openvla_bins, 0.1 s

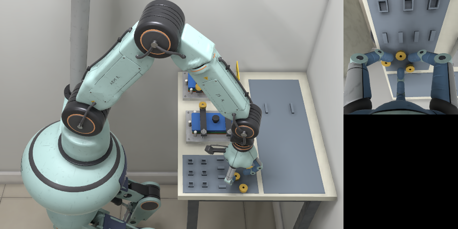R 198 179 1389, 1 64 77, 55 -64 53, 35, tips 0 -26 133, 22 13 133, -22 13 133. Base. Camera 1209, -1 -64 -77

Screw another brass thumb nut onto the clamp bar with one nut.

128 130 130 128 128 128 64 128 128 128 128 128 128 128 128 128 128 128 128
